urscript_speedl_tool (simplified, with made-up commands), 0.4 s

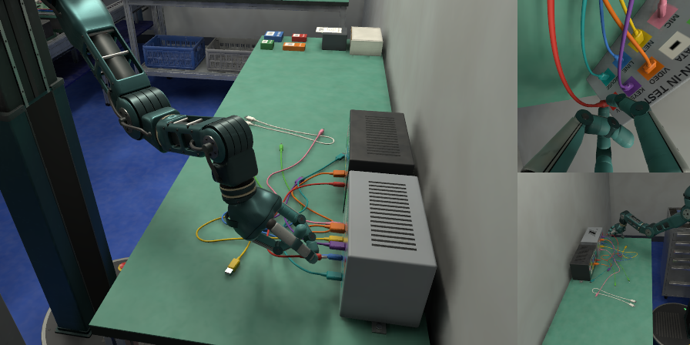R 77 533 543, 76 61 -23, 63 -77 4, 20, tips 0 30 106, 11 7 154, -11 6 154. Base. Camera 1488, -1 56 83, 100 1 0

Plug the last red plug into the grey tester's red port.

speedl(in_tool([-0.022, 0.017, 0.040, 0.00, 0.00, 0.02]), a=5)
rq_move(246)
set_thumb([0.000, 0.000, 0.000])
set_index([0.000, 0.000, 0.000])
set_middle([0.000, 0.000, 0.000])
set_base([0.000, 0.000, 0.000])
